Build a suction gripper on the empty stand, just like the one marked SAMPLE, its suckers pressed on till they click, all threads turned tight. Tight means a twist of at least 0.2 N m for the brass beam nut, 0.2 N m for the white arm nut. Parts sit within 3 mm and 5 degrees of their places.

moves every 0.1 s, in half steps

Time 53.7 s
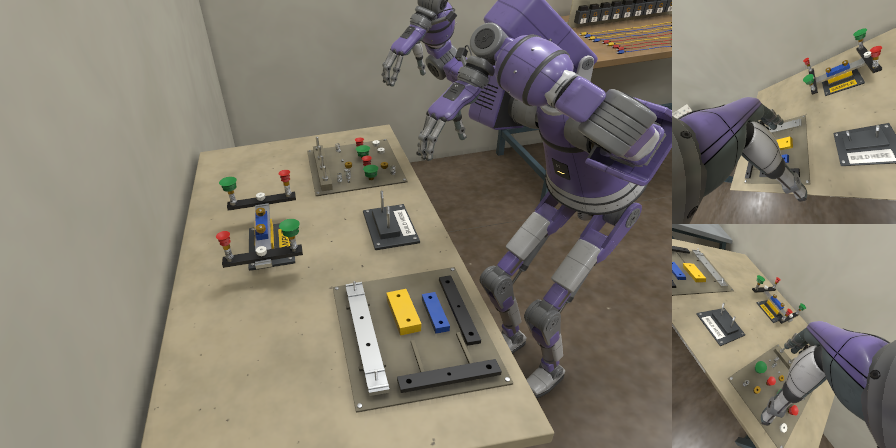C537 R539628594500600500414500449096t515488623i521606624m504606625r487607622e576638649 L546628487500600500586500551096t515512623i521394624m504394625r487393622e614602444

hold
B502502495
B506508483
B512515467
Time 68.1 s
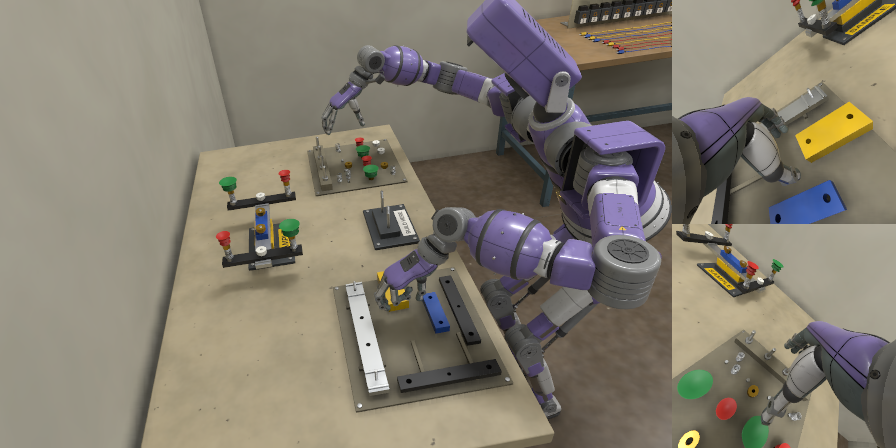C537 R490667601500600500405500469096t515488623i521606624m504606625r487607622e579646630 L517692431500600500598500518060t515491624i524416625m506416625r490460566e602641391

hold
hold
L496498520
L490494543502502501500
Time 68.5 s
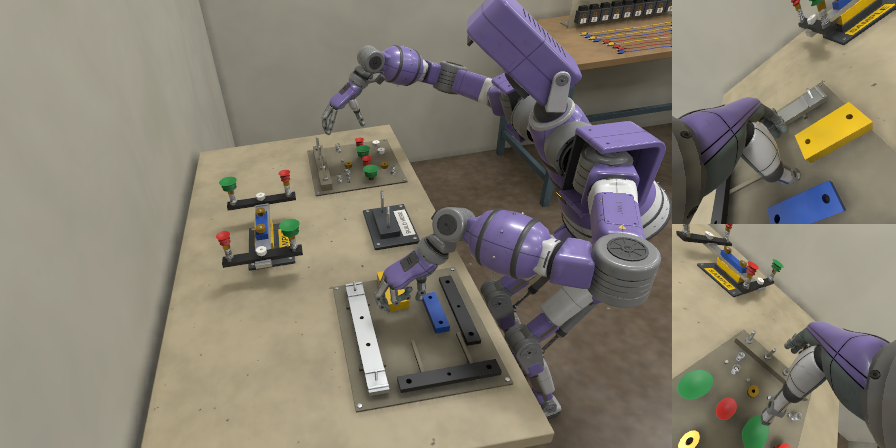C537 R490667601500600500405500469096t515488623i521606624m504606625r487607622e579646630 L516692433500600500598500518060t515491624i524416625m506416625r490460566e601641391

L483490566
L482492574
L487502559
L493512535
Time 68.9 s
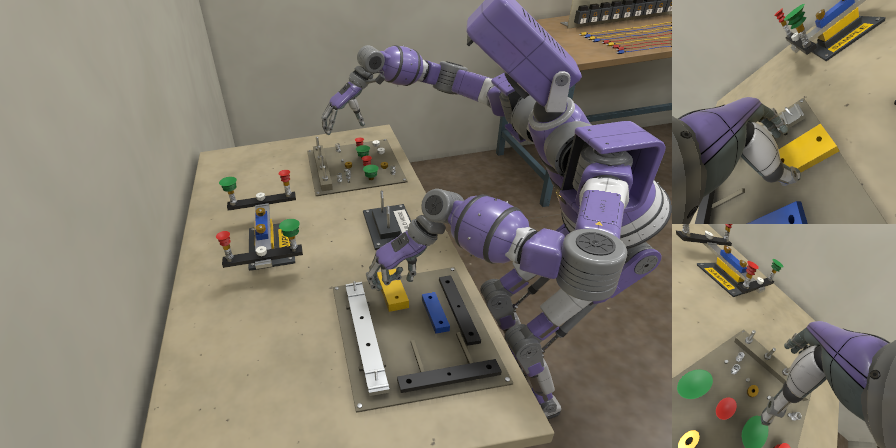C537 R490668601500600500405500469096t515488623i521606624m504606625r487607622e579646630 L513691447500600500598500517060t515491624i524416625m506416625r490460566e590641396

L497510516
hold
L500500500
hold
L500502500
L500516500e500502500
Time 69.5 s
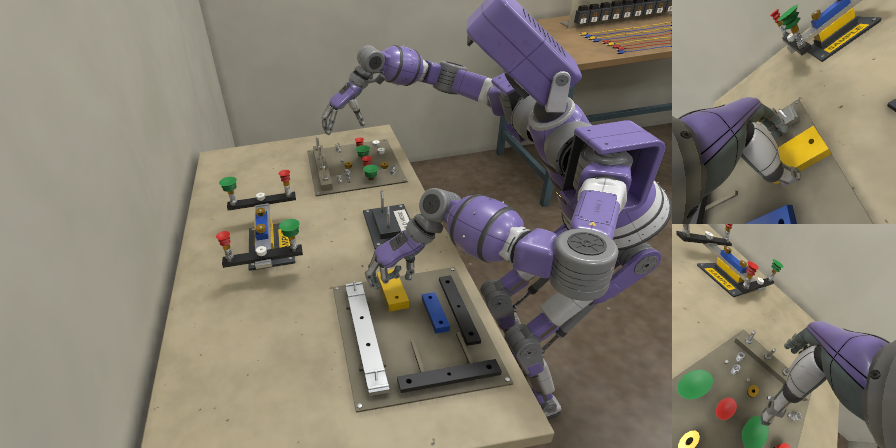C537 R490667601500600500405500469096t515488623i521606624m504606625r487607622e579646630 L513693449500600500598500517060t515491624i524416625m506416625r490460566e588642397

L500532500500502500500e500506500
L500532500e500510500
L500524500e500510500
L500514500e500506500
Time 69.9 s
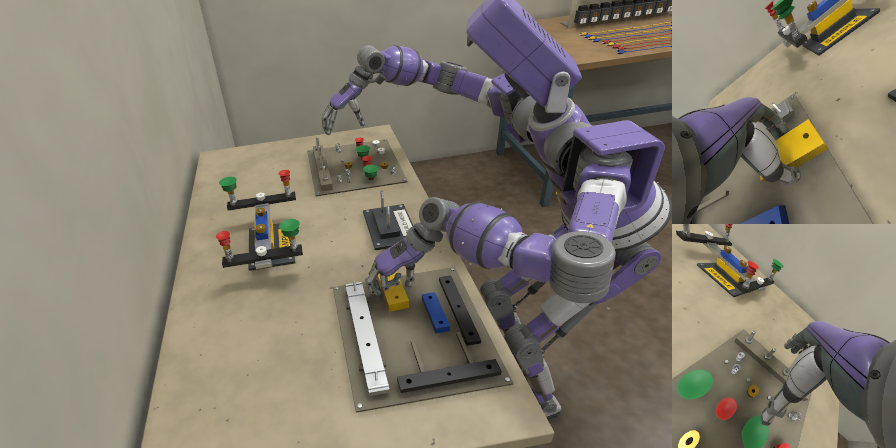C537 R490667601500600500405500469096t515488623i521606624m504606625r487607622e579646630 L513699449500600500599500517060t515491624i524416625m506416625r490460566e588643397

hold
hold
Lt500496500i500503500m500503500
Lt500491500i500508500m500508500
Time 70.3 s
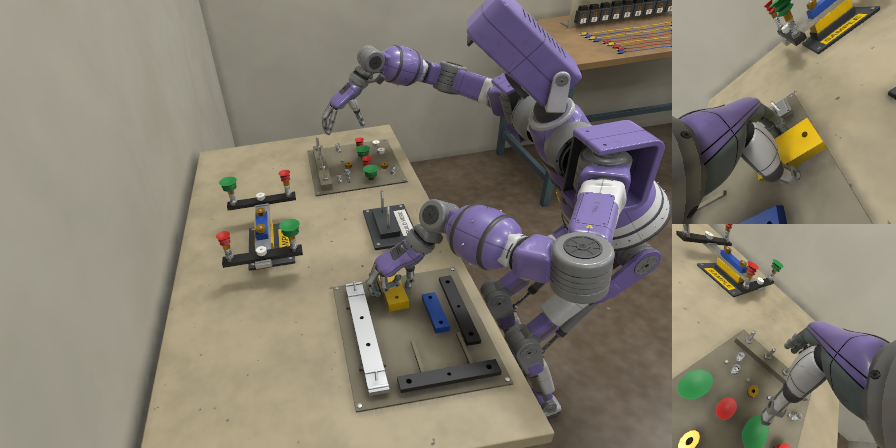C537 R490667601500600500405500469096t515488623i521606624m504606625r487607622e579646630 L513699449500600500599500517057t515489624i524417625m506417625r490460566e588644397

Lt500487500i500512500m500512500
Lt500495500i500502500m500502500
Lt501484497i499506499m500506498r500500498
Lt503470492i498513497m499513496r500500497
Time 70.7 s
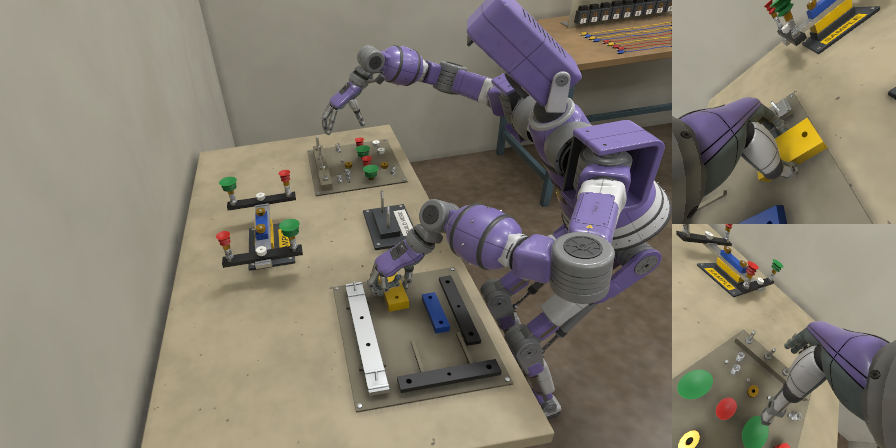C537 R490667601500600500405500469096t515488623i521606624m504606625r487607622e579646630 L513699449500600500599500517044t515482624i523423625m506423625r490460565e588644397

Lt504461487i498520496m499519494
Lr500500497
Lt504461486i499522495m500521493r500500497
hold
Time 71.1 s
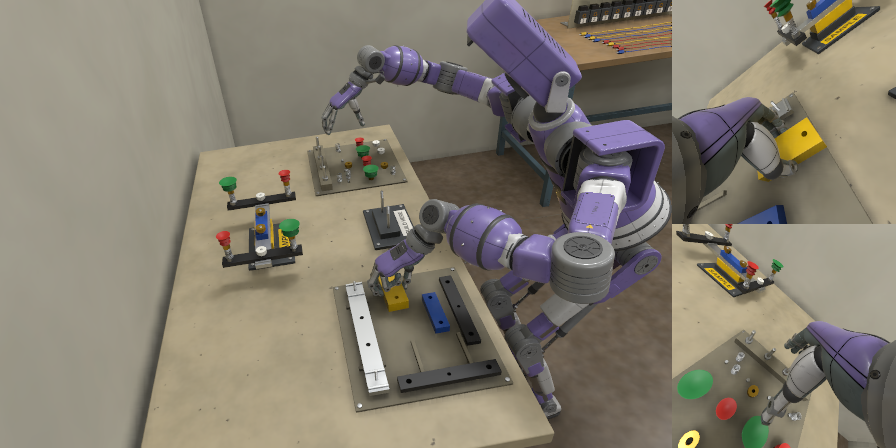C537 R490667601500600500405500469096t515488623i521606624m504606625r487607622e579646630 L513699449500600500599500517042t515480624i524424625m506424625r490460562e588644397

Lt503462487m500520494r500500497
L500496500t503465489i498520496m499518495
L501478504t502467490i498518496m499517495r500499497
L499456515t502470491i498516496m499515495r500499497
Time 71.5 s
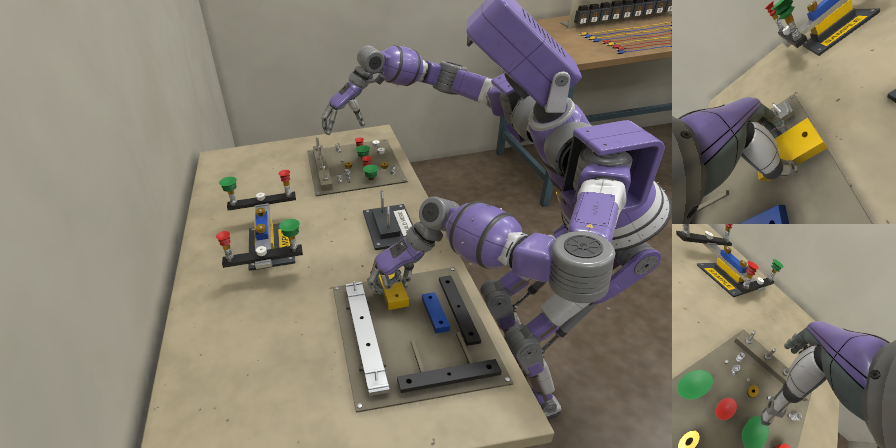C537 R490668601500600500405500469096t515488623i521606624m504606625r487607622e579646630 L513697449500600500599500517042t515481624i524424625m506424625r490459558e588643397

L500446544t502473493i498514497m499514496
L501446574500502500500t502475494i499513498m499513497r500499498e453476529
Re500496500 L500446590t502476494m500512497e438470543
L500450590500502500500i499512498r500498499e441468546
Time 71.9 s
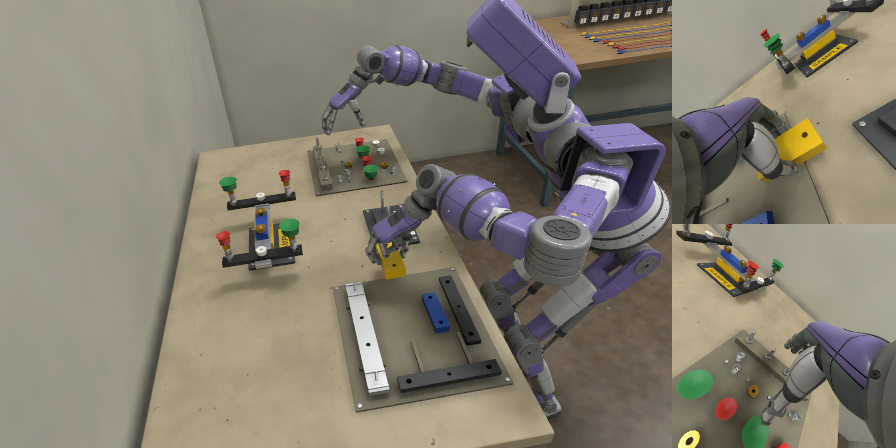C537 R490667601500600500405500469096t515488623i521606624m504606625r487607622e578646630 L513685465500600500599500516042t514481624i524424626m506424625r490458556e579638403

L502450591
L504454590500502500500t503474493i499513497m499513496
L502454591t503472493i499514497m499514496
L501456595500502500500t503471492i499515497e447466571
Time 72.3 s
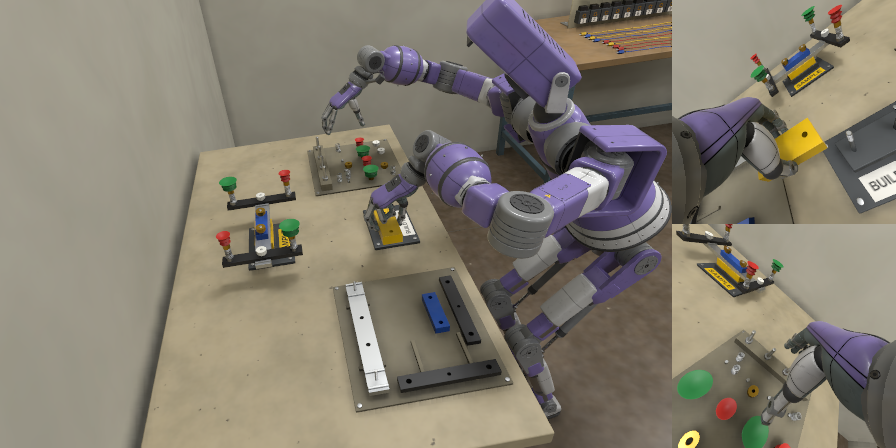C537 R490667601500600500405500469096t515488623i521606624m504606625r487607622e579646630 L514676485500600501599500514042t515481624i524424625m506424625r490457556e567632415

L501466599500504500500t503470492m499515496e450468574
L502478597i498515497e453482579
L502486597500502500500e456490582
L501496593e463494582
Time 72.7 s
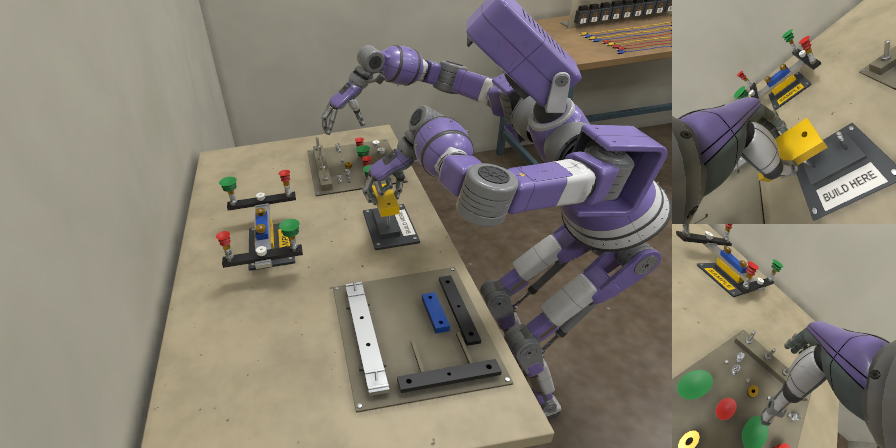C537 R490667601500600500405500469096t515488623i521606624m504606625r487607622e579646630 L514672506500600500599500513042t515481624i523424625m506424625r490457556e557628433

L501506568502502501500e476498560
L501512542e487504534
L500508519e494500517
hold
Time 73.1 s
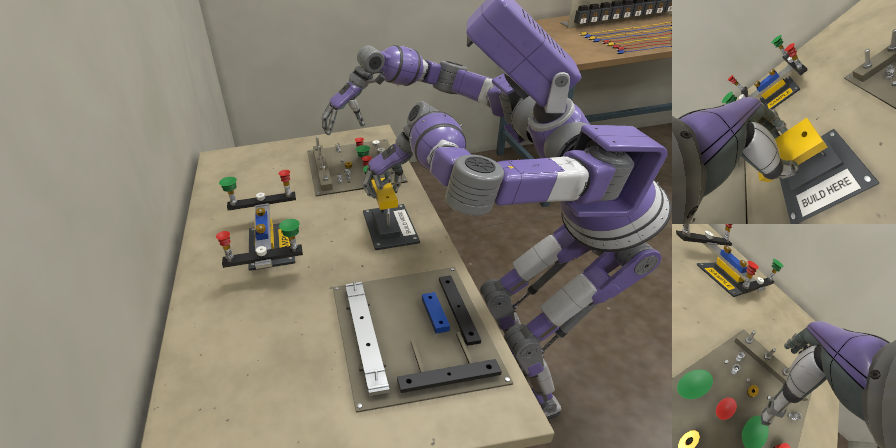C537 R490668601500600500405500469096t515488623i521606624m504606625r487607622e579646630 L514674514500600501599500512042t515481624i523424625m506424625r490457556e553628442

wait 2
L502498501
L502500501498502499500t502471492m500514496
L502504501
L502508501
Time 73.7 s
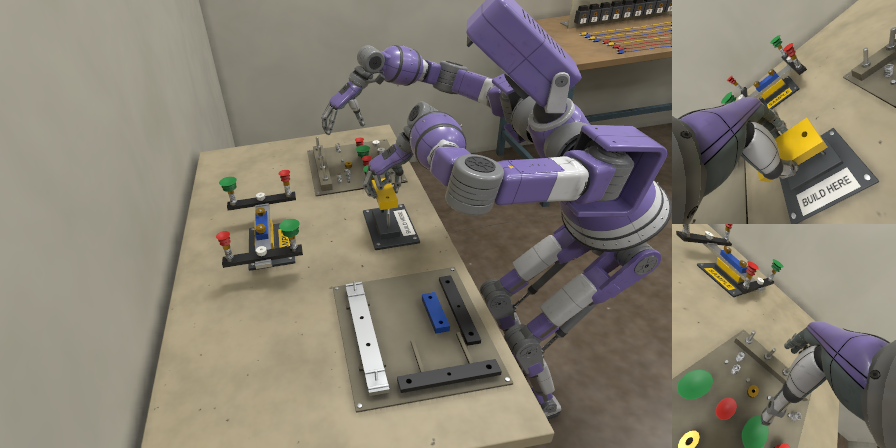C537 R490667601500600500405500469096t515488623i521606624m504606625r487607622e579646630 L514674514500600500599500511042t515481624i523424625m506424625r490457556e553628442

L502508501
L500508500
L500510500
L500510500
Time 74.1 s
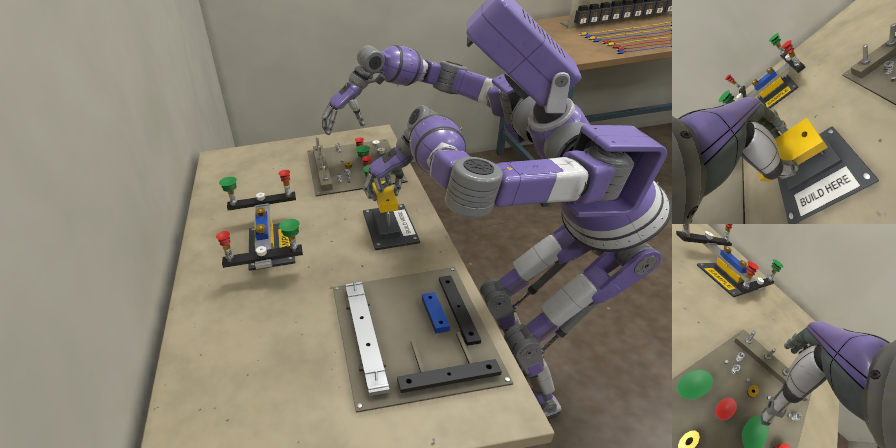C537 R490668601500600500405500469096t515488623i521606624m504606625r487607622e579646630 L515677515500600500599500511042t515481624i523424625m506424625r490457556e553629442

L500510500
L500510500
L502510501
L502508501
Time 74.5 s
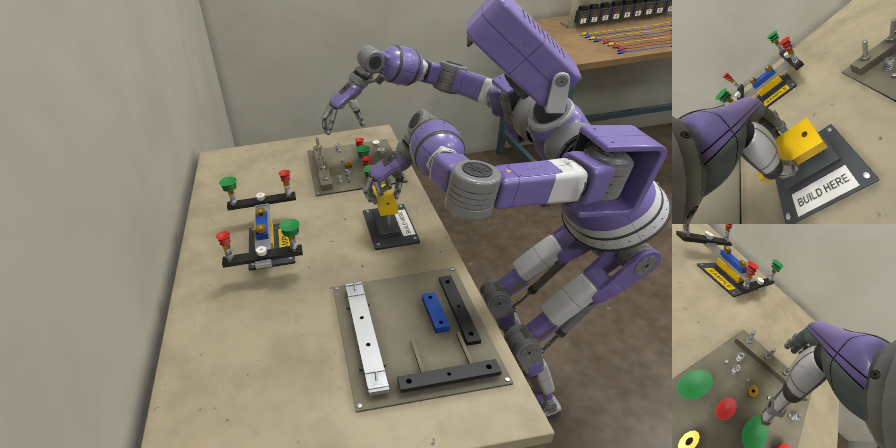C537 R490668601500600500405500469096t515488623i521606624m504606625r487607622e579646630 L515679515500600500599500511042t515481624i523424625m506424625r490457556e552631442

L500508500
L500510500
L500510500
L500510500
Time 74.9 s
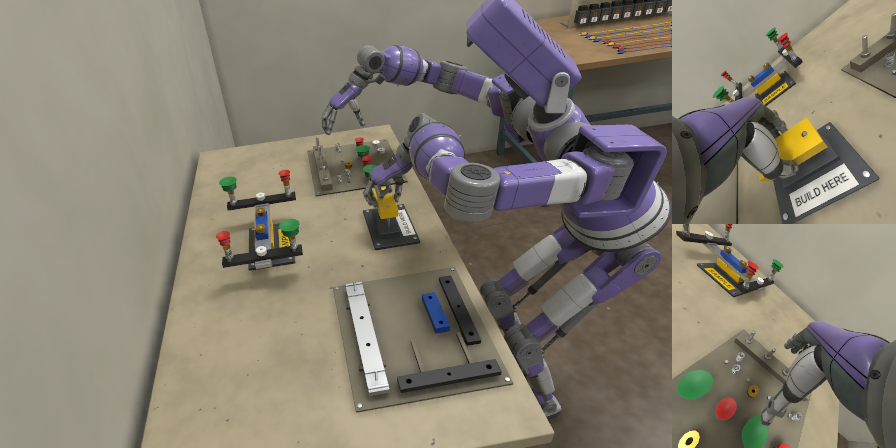C537 R490668601500600500405500469096t515488623i521606624m504606625r487607622e579646630 L515682515500600500599500511042t515481624i523424625m506424625r490457556e552632442

L500508500
L502508501
L502510501
L500510500t501471492i499515497
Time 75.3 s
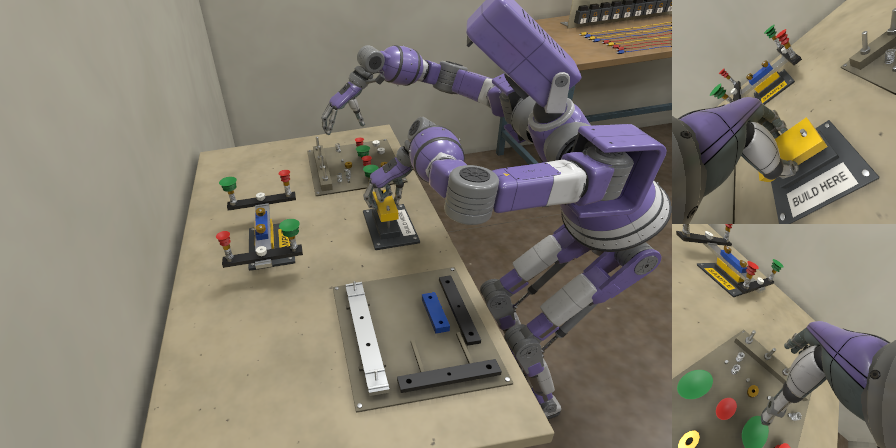C537 R490668601500600500405500469096t515488623i521606624m504606625r487607622e579646630 L515684515500600500599500511042t515481624i523424625m506424625r490457556e552634442

L500510500
L500508500
L502508501
L502510501
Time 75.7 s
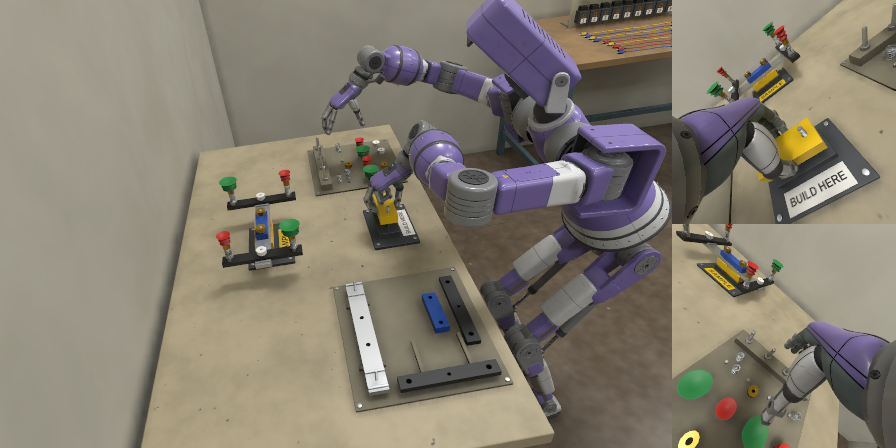C537 R490668601500600500405500469096t515488623i521606624m504606625r487607622e579646630 L514687515500600500599500511042t515481624i524424625m506424625r490457556e552635442

L500510500
L500510500
L503510499
L503508499
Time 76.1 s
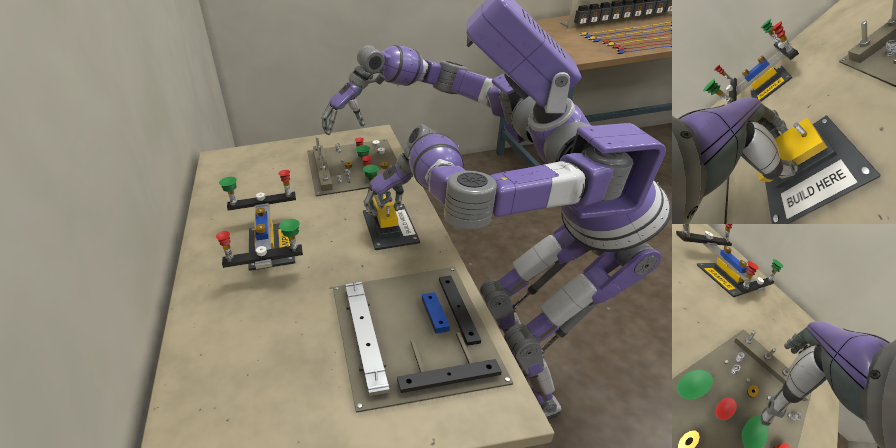C537 R490668601500600500405500469096t515488623i521606624m504606625r487607622e579646630 L515689515500600500599500511042t515481624i524424625m506424626r490457556e552637442

L500510500
L500510500e500498500
L500510500
L502508501
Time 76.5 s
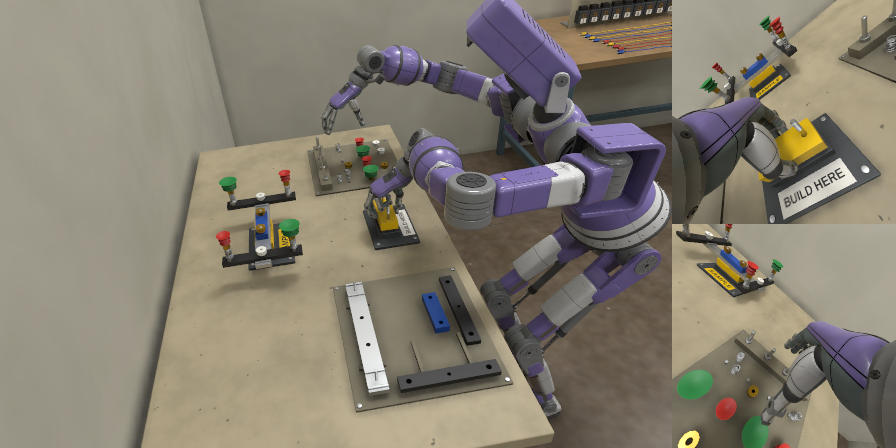C537 R490667601500600500405500469096t515488623i521606624m504606625r487607622e579646630 L514692515500600500599500511042t515481624i524424625m506424626r490457556e552637442

L503510499
L501506498
hold
hold
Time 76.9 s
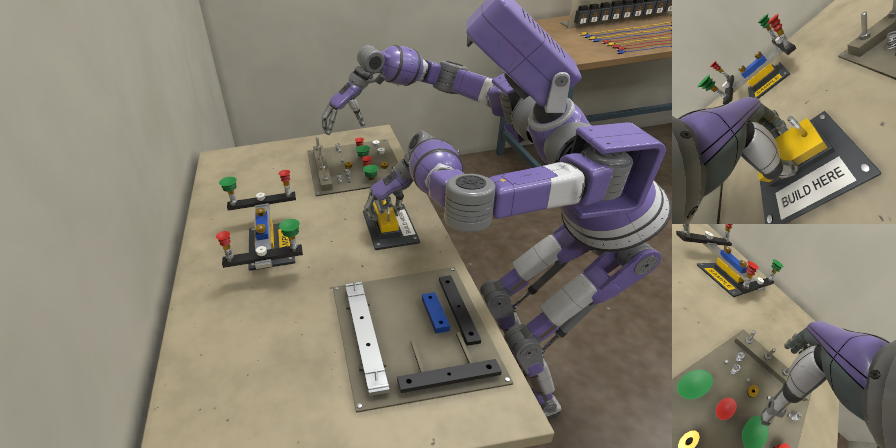C537 R490668601500600500405500469096t515488623i521606624m504606625r487607622e579646630 L514693515500600500599500511042t515481624i524424625m506424625r490457556e552638442

hold
L502502501t500481496i499510498m500509497
Lt500495500i500502500m500502500
Lt500501500i500499500m500499500
Lt500502500i500499500m500499500
Lt500502500i500498500m500498500
Lt500502500i500498500m500498500
L500500500t500507500i500494500m500494500r500501502
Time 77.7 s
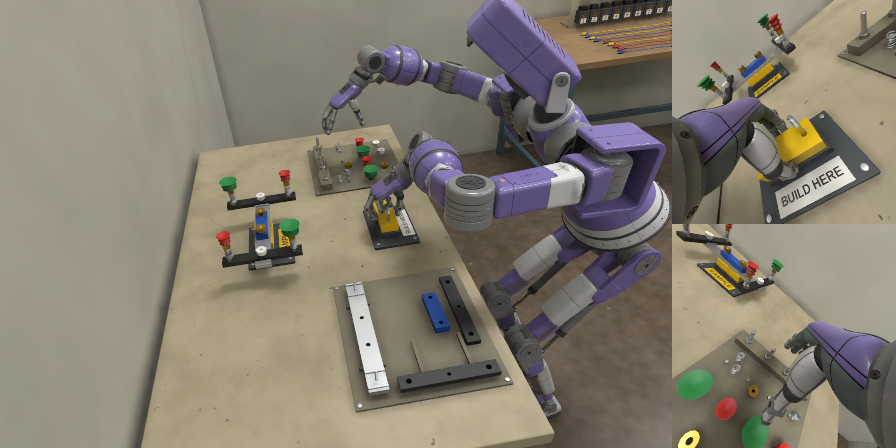C537 R490668601500600500405500469096t515488623i521606624m504606625r487607622e579646630 L515694515500600500599500511048t515484624i524421626m506421626r490457556e552638442

Lt500508500i500493500m500493500r500501505
Lt500506500i500495500m500495500r500501506
Li500499500m500499500r500501505
Lr500501505
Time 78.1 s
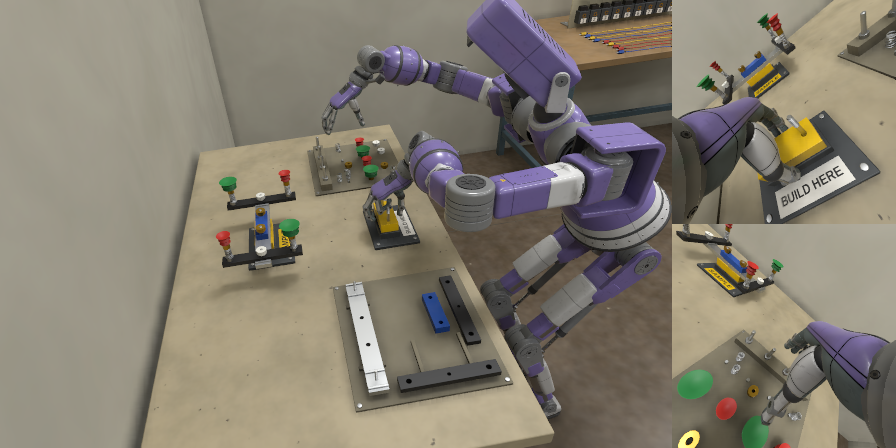C537 R490667601500600500405500469096t515488623i521606624m504606625r487607622e579646630 L515694515500600500599500511061t515491624i524415626m506415626r490458561e552638442

Lr500502504
Lr500501503
hold
Lt500499500r500500501
L500494500r500500501
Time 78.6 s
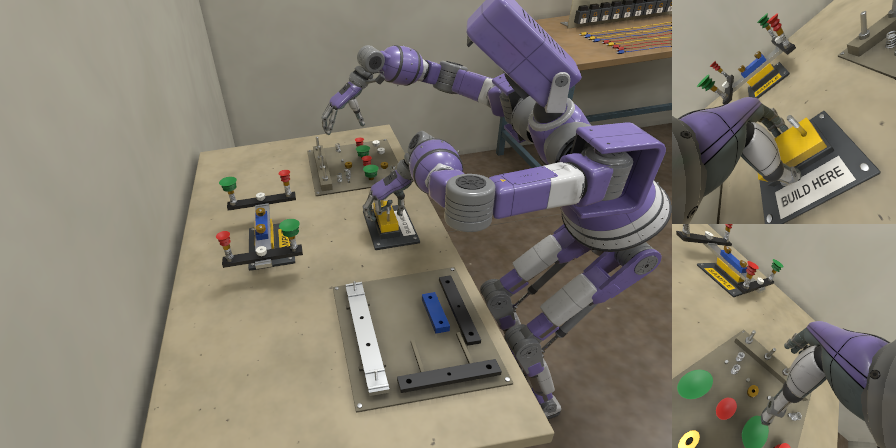C537 R490667601500600500405500469096t515488623i521606624m504606625r487607622e579646630 L515694515500600500599500511061t515491624i524415626m506415626r490460565e552638442

L500474500r500500501
L498452493t500496500i500503500m500504500
L495434475t500494500m500503499
L492430455t501480498i499509499m500510498r500500497e517458459
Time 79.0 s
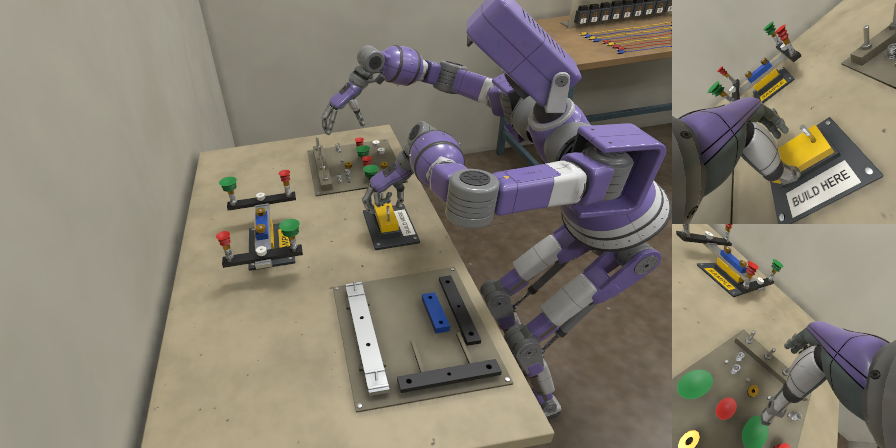C537 R490668601500600500405500469096t515488623i521606624m504606625r487607622e579646630 L514684512500600500599500511055t515488624i524417626m506418626r490460566e553634440

L486440432t502467493i499516498m499516496
L484460415t500503500i500501500m500500501r500500501
L479490403r500500502
L480514399e544510424
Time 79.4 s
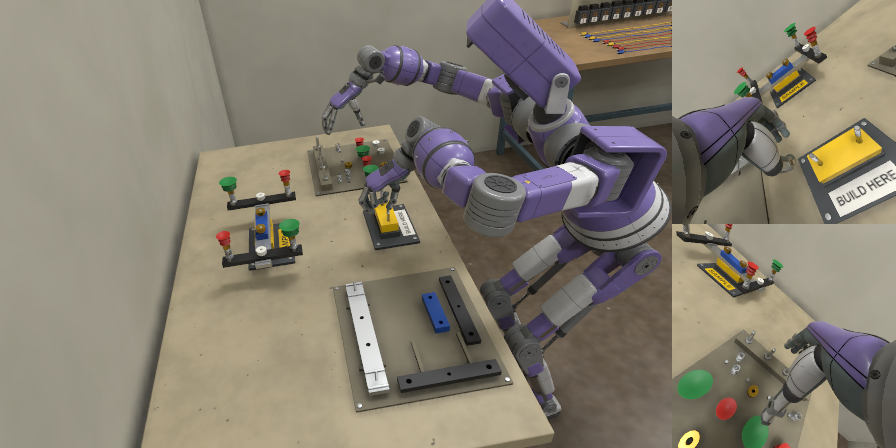C537 R490667601500600500405500469096t515488623i521606624m504606625r487607622e579646630 L511676495500600500599500511040t515478624i523423625m506423625r490460566e560630425

L481520397498498499500
L480520395i500499500
L479522396
L478522394
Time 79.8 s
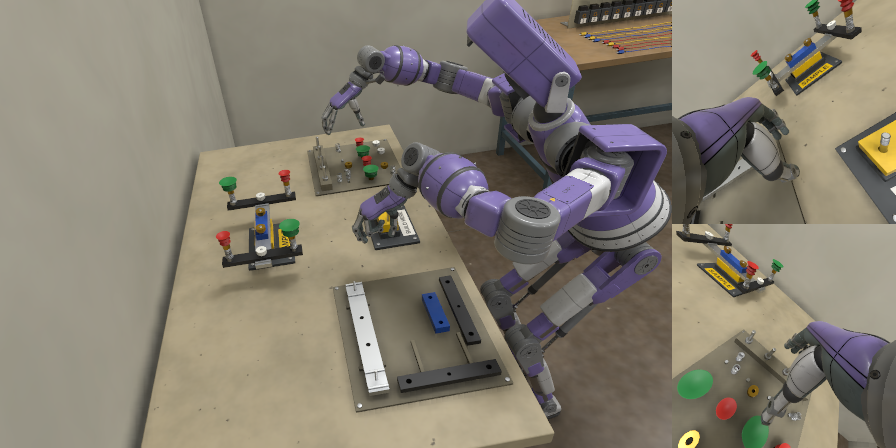C537 R490668601500600500405500469096t515488623i521606624m504606625r487607622e579646631 L506680472500600499599500512052t515487624i523420625m506420626r490460566e571634411

L480520399e552514452
L481520397500498500500e552510456
L480518395e548510463
L480522395e547512467
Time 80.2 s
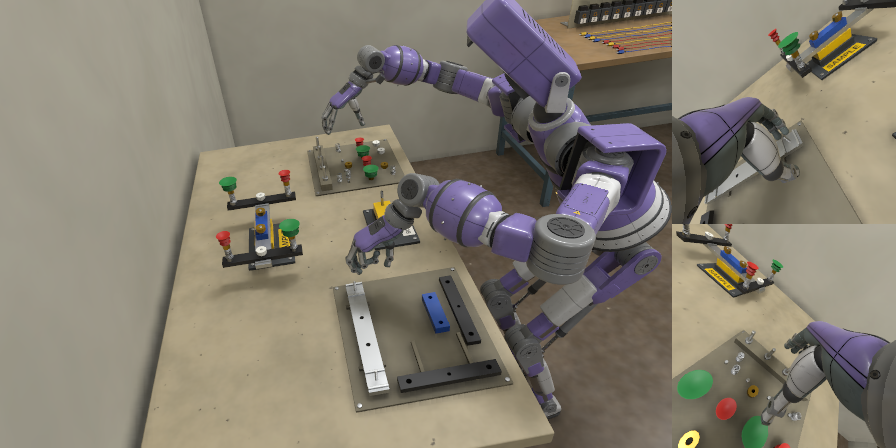C537 R490667601500600500405500469096t515488623i521606624m504606625r487607622e579646630 L501685450500600500599500512052t515487624i523420625m506420626r490460566e582637401

L478522398e540514473
L478520398e532512481
L480520399e528510484
L484522408e523510488
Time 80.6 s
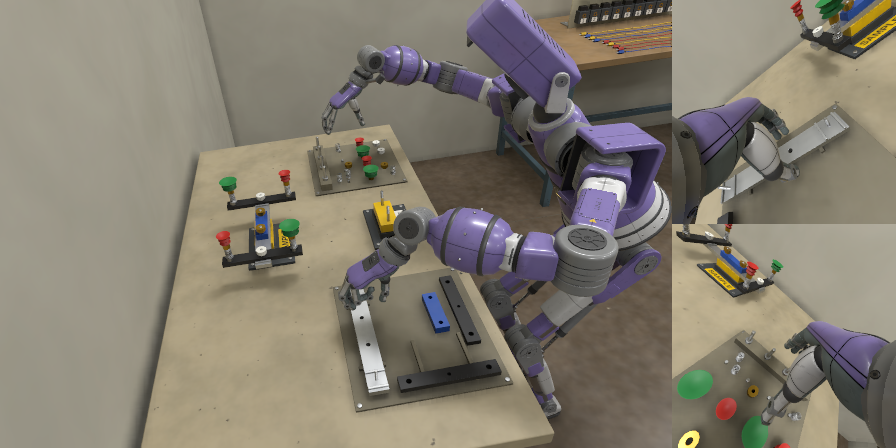C537 R490667601500600500405500469096t515488623i521606624m504606625r487607622e579646630 L497689427501600500599500512052t515487624i523420625m506420626r490460566e589640397

L487526437499498502500e513510494
L492524461
L496514486
L499504496500500500500
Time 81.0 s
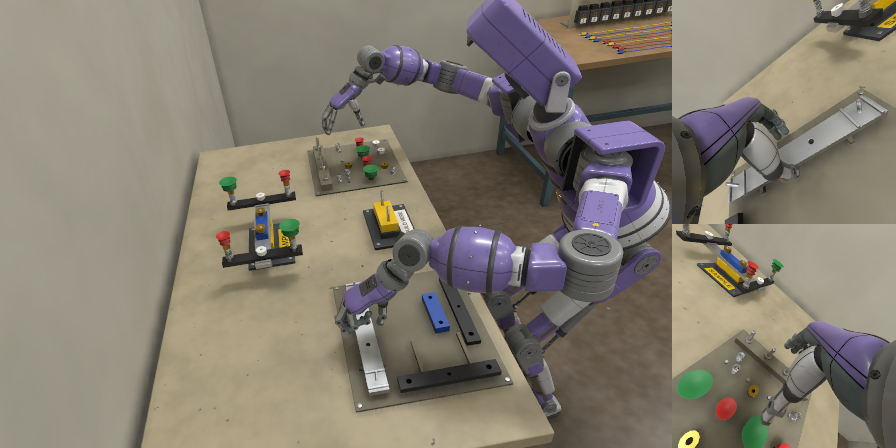C537 R490668601500600500405500469096t515488623i521606624m504606625r487607622e579645631 L495694418500600500599500513052t515487624i523420625m506420626r490460566e590642396

hold
hold
L500512500
L500524500
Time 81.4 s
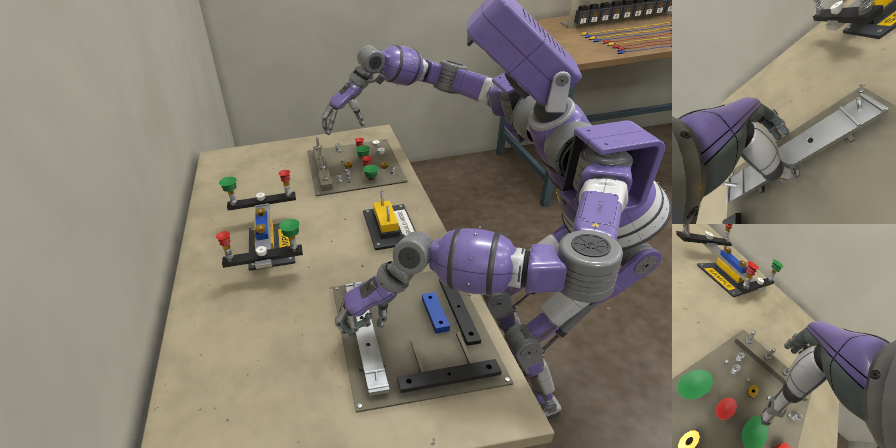C537 R490667601500600500405500469096t515488623i521606624m504606625r487607622e579645631 L495696418500600500599500513052t515487624i523420625m506420626r490460566e590642396

L500526500502500501500
L500522500
L500512500
hold
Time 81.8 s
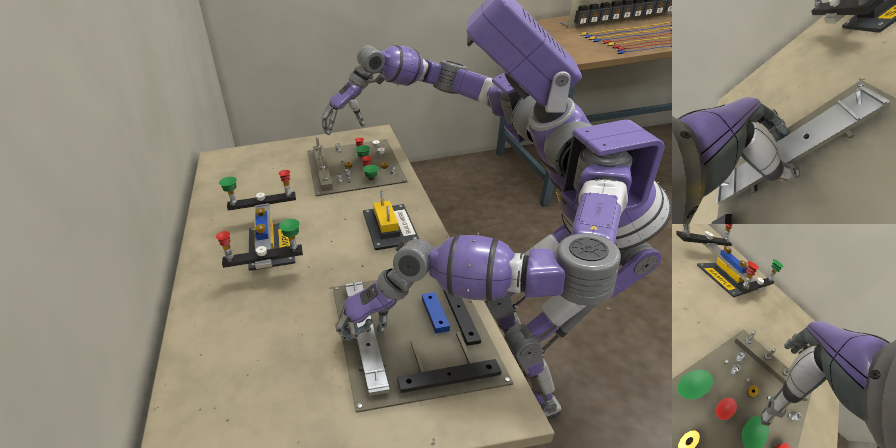C537 R490667601500600500405500469096t515488623i521606624m504606625r487607622e579645631 L495699418500600501599500513052t515487624i523420625m506420626r490460566e590644396

hold
Lt500497500i500503500m500504500
Lt500491500i500508500m500509500
Lt500488500i500512500m500512500
Lt500495500i500502500m500503499
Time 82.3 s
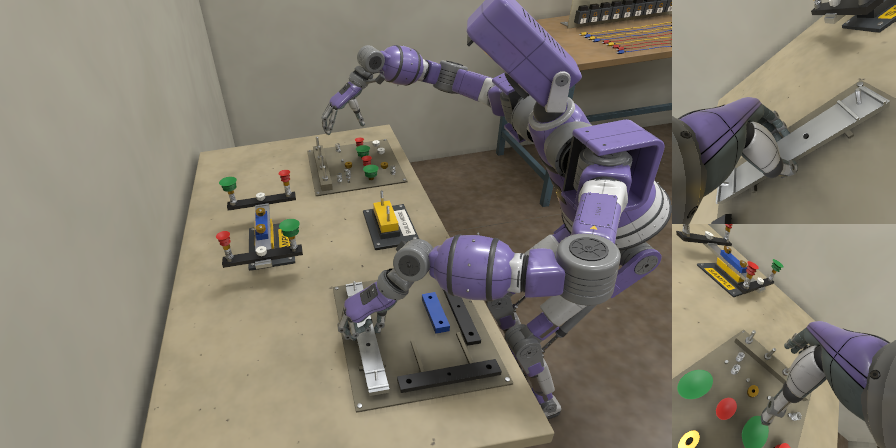C537 R490668601500600500405500469096t515488623i521606624m504606625r487607622e579645631 L495699418500600501599500513037t515480625i524428626m506428626r490460566e590644396

Lt501484497i499507499m500507497r500500498
Lt503470490i499513496m499514494r500500497
Lt504461485i498519495m499519493
Lt504463486r500500497
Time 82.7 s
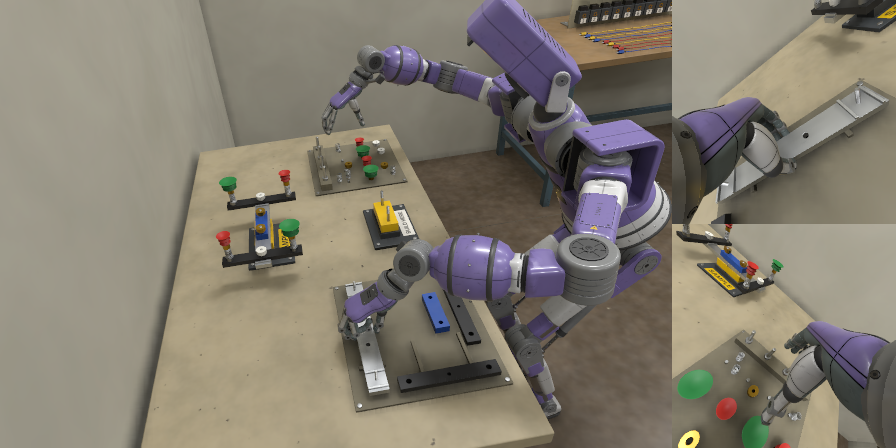C537 R490667601500600500405500469096t515488623i521606624m504606625r487607622e579645631 L495699418500600501599500513034t515477624i523428625m506428625r490460563e590644396

Lt504462485i498521494m499521492r500500497
hold
Lt504463485r500500497
L501496503t503466487i498519495m500519493
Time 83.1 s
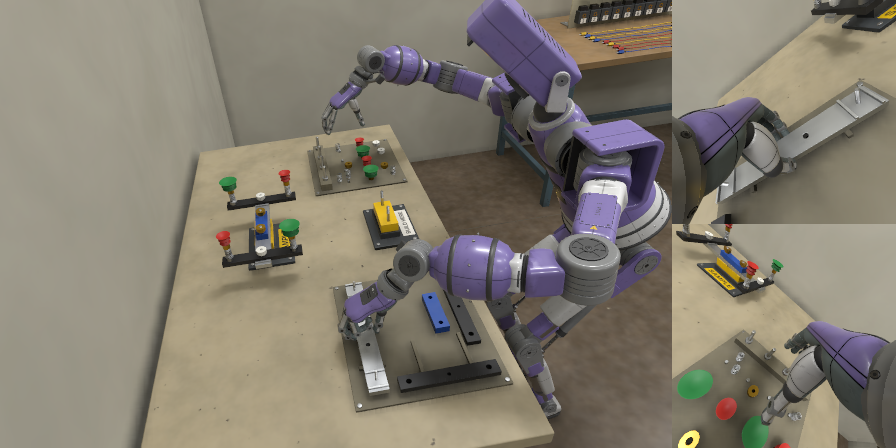C537 R490668601500600500405500469096t515488623i521606624m504606625r487607622e579645631 L495699418500600501599500513034t515477624i524428625m506428625r490460560e590644396

L501476509t503467488i498518495m500518494r500499497
L504456520t503469489i498517495m500517494
L510450554t503470490i498516496m500516495r500499498
L516458587t502471490i499515496r500499498
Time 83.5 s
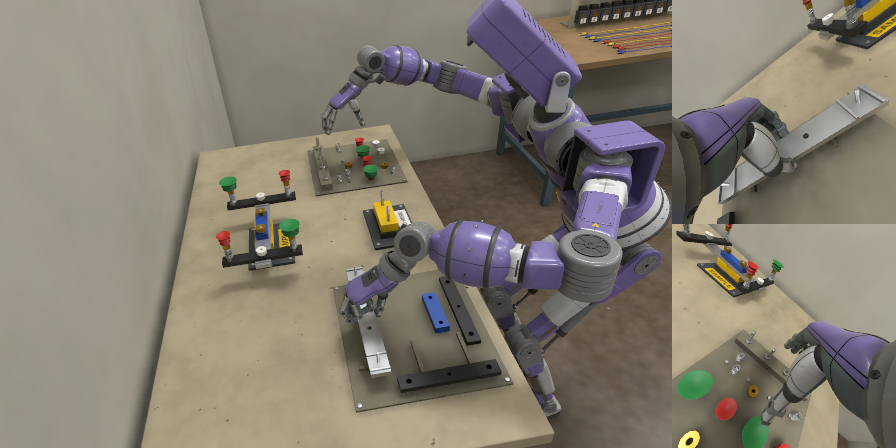C537 R490667601500600500405500469096t515488623i521606624m504606625r487607622e579645630 L497692426500600501599500513034t515477624i523428625m507428625r490458557e590642396

L519466603t502472491m499515495e472482516
L520466605r500499499e466478520
L521468604t502473492i498514497e463482524
L520468605500500500500e457482530
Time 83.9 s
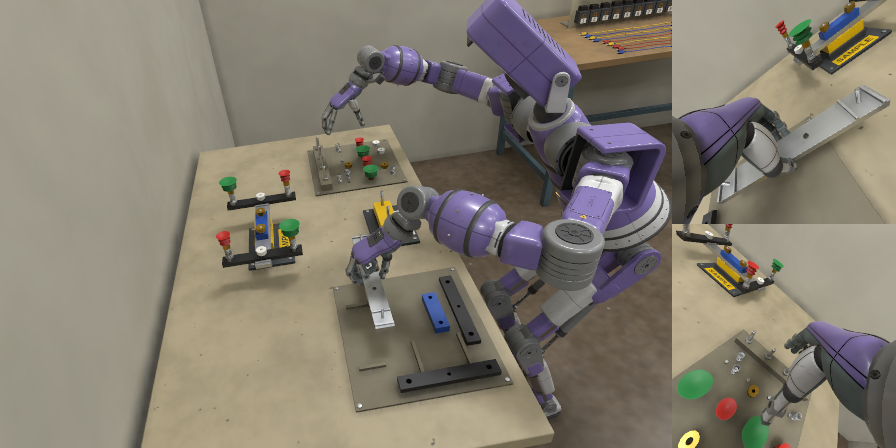C537 R490668601500600500405500469096t515488623i521606624m504606625r487607622e579646630 L501685449499600500599501513034t515477624i524428625m506428625r490457556e583638400

L520468605t502474492m500514495e453482535
L520470605e448478544
L520470605
L520468605
